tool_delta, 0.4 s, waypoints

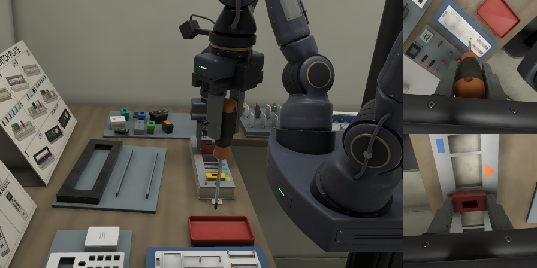R 55 463 1052, 1 100 0, -100 1 -10, 45. L 54 248 626, 0 100 0, 73 -1 69, 33. Base. Camera 529, 3 38 92, 100 -7 0

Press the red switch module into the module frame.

R501501511500500500490 L500500500500500500467 B500500500
